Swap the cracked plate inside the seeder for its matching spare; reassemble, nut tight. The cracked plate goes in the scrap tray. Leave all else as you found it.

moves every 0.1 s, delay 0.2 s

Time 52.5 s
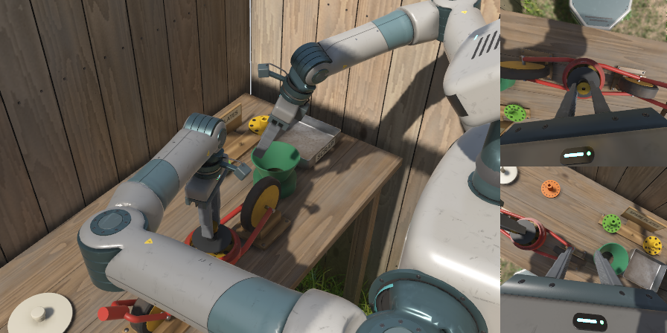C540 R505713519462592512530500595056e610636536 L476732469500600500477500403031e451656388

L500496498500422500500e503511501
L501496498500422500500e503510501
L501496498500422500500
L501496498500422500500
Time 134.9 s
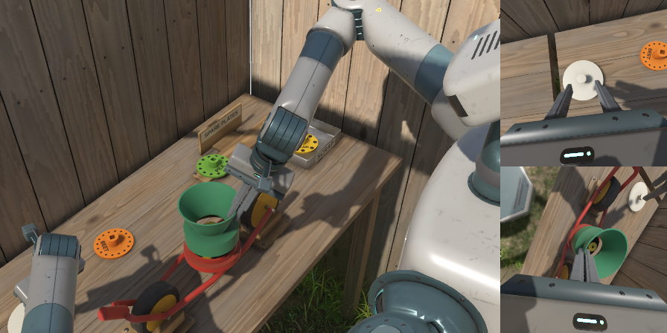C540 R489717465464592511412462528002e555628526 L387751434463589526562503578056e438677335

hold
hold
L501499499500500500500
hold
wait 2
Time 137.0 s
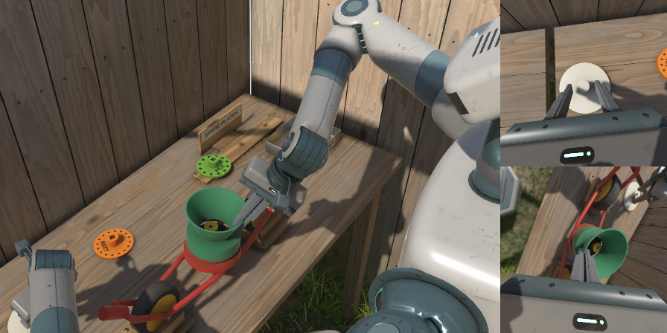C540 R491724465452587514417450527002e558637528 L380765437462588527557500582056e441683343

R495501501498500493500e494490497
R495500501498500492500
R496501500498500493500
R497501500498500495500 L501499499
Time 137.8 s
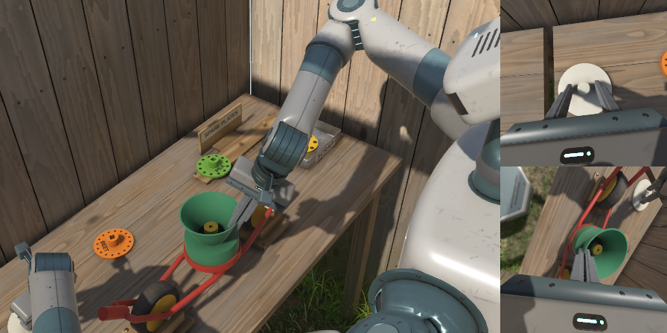C540 R488726466462592511413460528002e555634526 L379767437461588527557500582056e442684346

L501499499500500500460
L501499499500500500462
hold
hold
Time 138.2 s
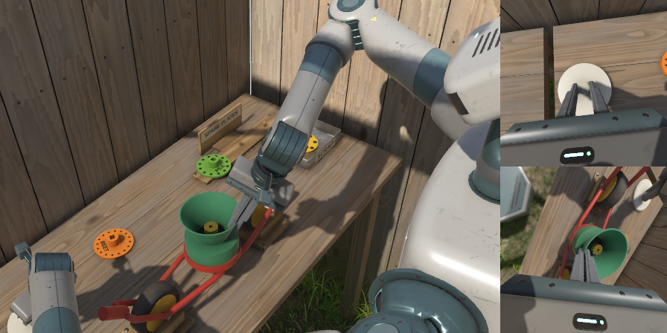C540 R488726466462592511412461528002e555634526 L379767437461588527557500582028e442684346

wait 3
L502499500
hold
hold
R501500499500500500528 L502485500500501500500
L504470501500502500500
L507451502500504500500
L514439504500506500500
L523435507500508500500
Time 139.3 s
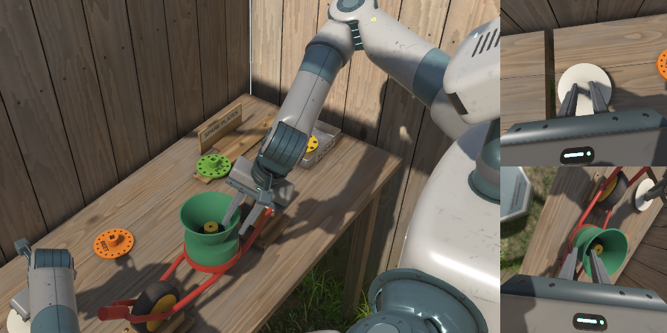C540 R488726466462592511412461528030e555634526 L379762438461588527558500582028e442683345

R502496499 L531435510500509500500e487471489
R506486498 L540439513500509499500e489472492
R511475499 L546443515500509499500
R513470504 L552448517500510499500
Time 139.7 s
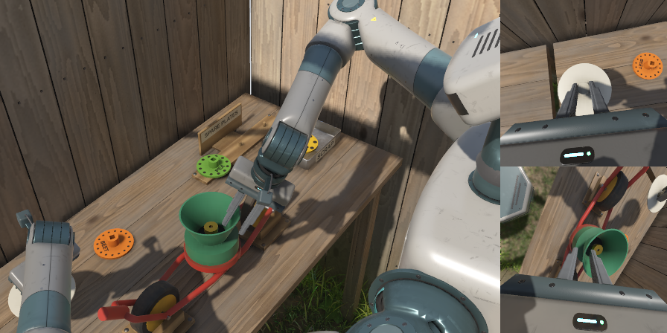C540 R489726466462592511412461528030e555634526 L386744440463588530564500577028e438675339

R513472514500500500506 L556452518500510500500
R511479531e538483513 L559457519500510500500
R508487547500500500505e550487517 L561461520500509500500
R507492561e556491516 L564465521500509499500
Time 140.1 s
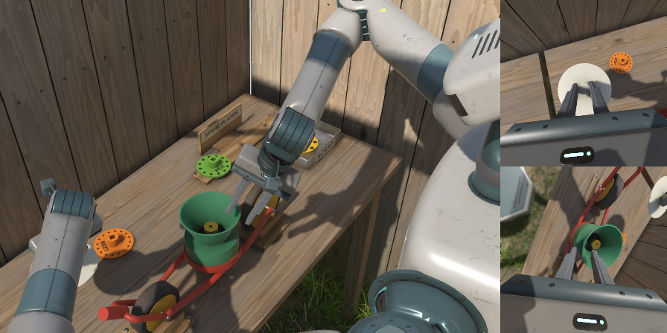C540 R492718468462592511412461528036e559629528 L401728445467588534571500570028e435668338

R506494569500500500505 L566468522500509500500
R507495573 L567470522500510500500
R506495573500500500504 L567473521500510500500
R506495567 L568476521500510499500
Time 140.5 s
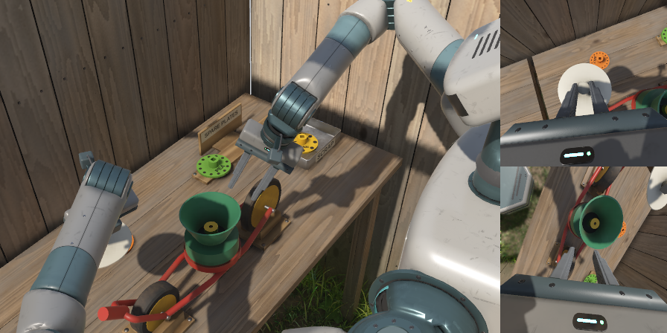C540 R494715486462592511412461528046e575625533 L420717452470588537578500563028e434664341

R505495558e536500504 L568479522500509499500
R504496539e520498501 L569482522500509500500
R502497522e509498500 L570485522500509500500
R501498508 L570489521500509500500
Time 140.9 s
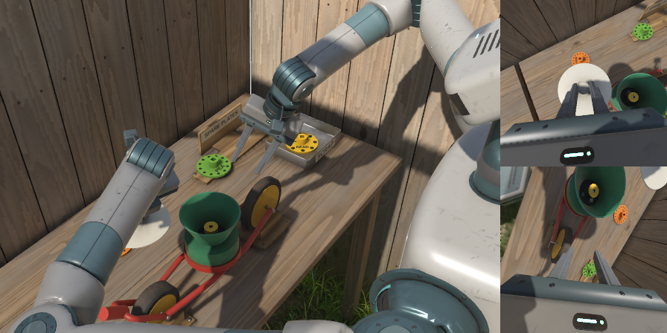C540 R495714506463592510412461528050e592626536 L440710459474588540584500555028e435662350

L570493521500510500500e513497541
L566502520500509499500
L559510518500509500500
L543518513
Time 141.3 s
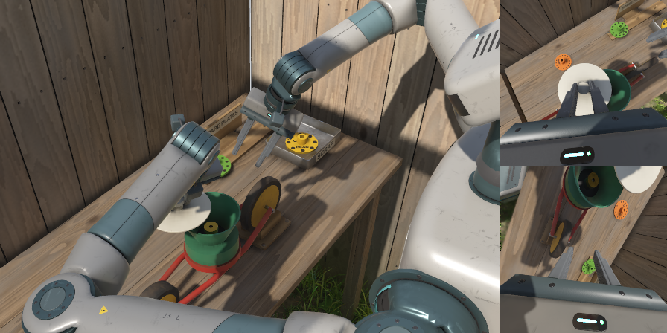C540 R496714510463592511412461528050e595625536 L462707466478588542589500546028e438661361

R500499498 L527521507500504500500
L513520502
L505516499
L502510499
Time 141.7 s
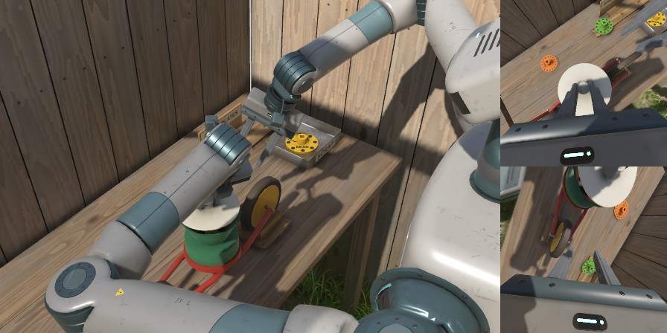C540 R496714510463592511412461528050e595625536 L475713471480588543591501541028e442664370

hold
hold
hold
hold
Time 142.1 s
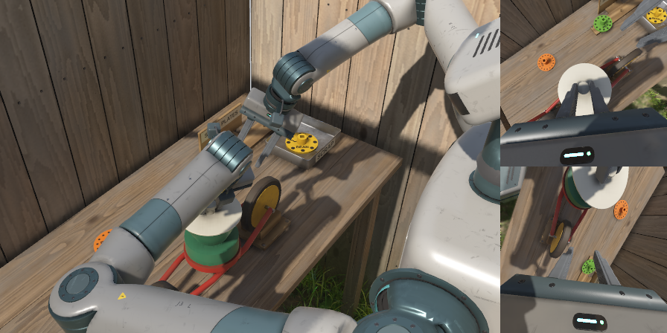C540 R496714510463592511412461528050e595625536 L475716471481588543592500540028e443667371

L500499498
hold
hold
R500499498 L500499497
R500499497
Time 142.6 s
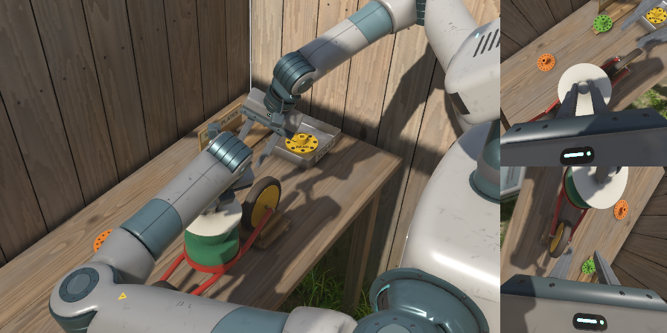C540 R496714510463592511412461528050e595625536 L475716471481588543592500540028e443667371

L499499497
hold
R500498498 L500499498
hold
hold
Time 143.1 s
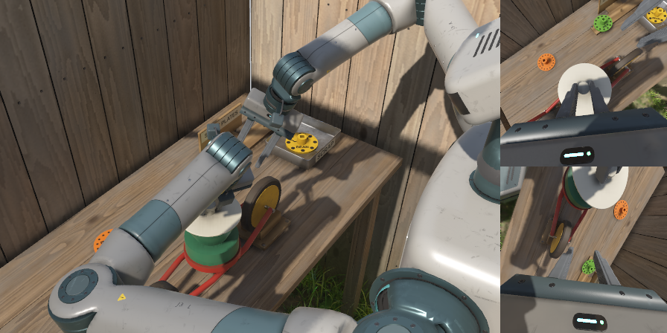C540 R495714510463592511412461528050e594625536 L475716470481588543592500540028e443667370

L501499499500500500522
hold
hold
L500499498
L501493495
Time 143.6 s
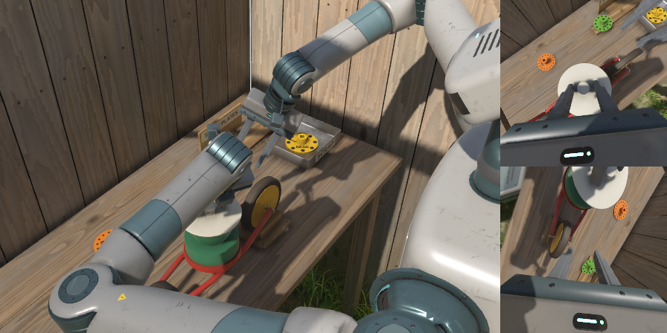C540 R495714510463592511412461528050e594625536 L475716471481588543592500540050e443667370

L503483490
L503470485500500500513
L500459480
L496450477500500500524
L493445475
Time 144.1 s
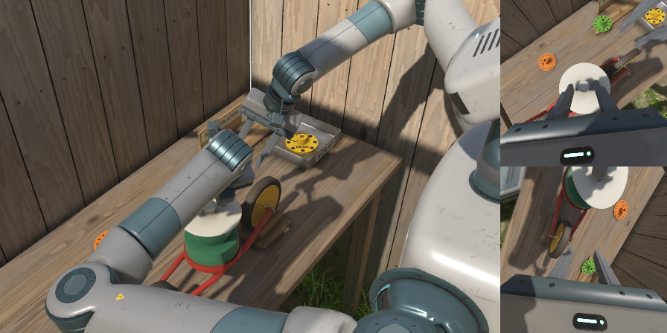C540 R495714510463592511412461528050e594625536 L476713469481588543591500540055e442665369

L492445476500500500511
L492450478e490467487
L494461483e492473489
L496475488
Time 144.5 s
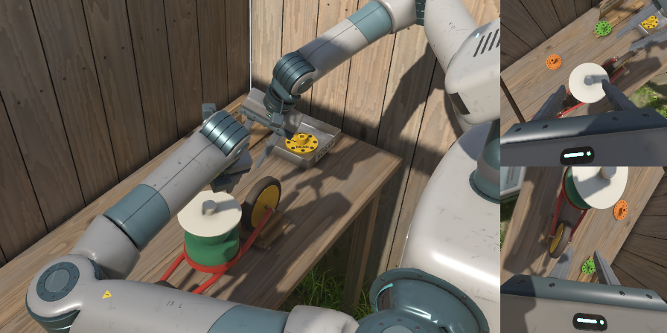C540 R495714510463592511412461528050e594625536 L474697462481588543592500540090e439656366

hold
hold
hold
hold
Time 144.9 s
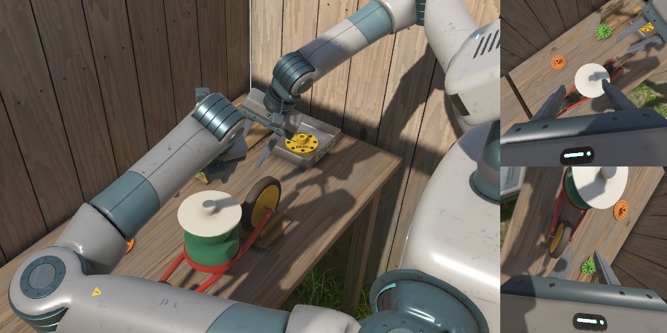C540 R495714510463592511412461528050e594625536 L472688458481588543592500540090e437649363

hold
hold
hold
hold
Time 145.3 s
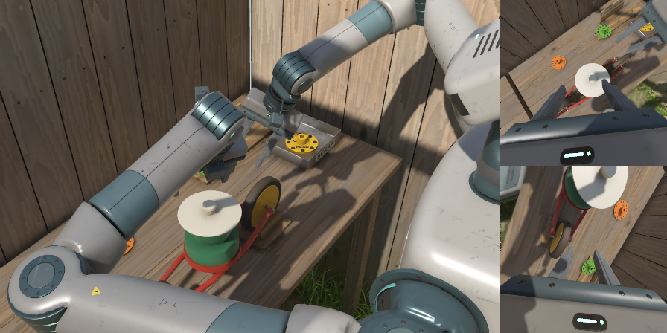C540 R495714510463592511412461528050e594625536 L472688458481588543592500540090e437649363

hold
hold
hold
hold
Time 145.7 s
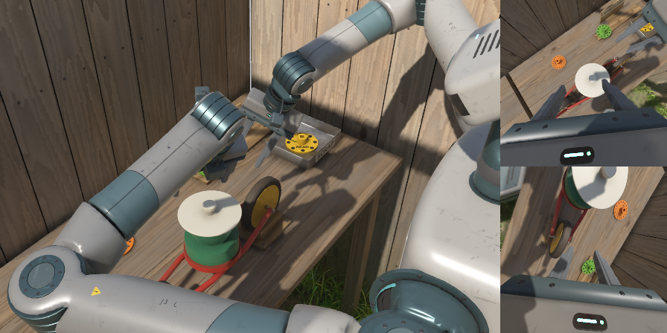C540 R495714510463592511412461528050e594625536 L472688458481588543592500540090e437649363

done
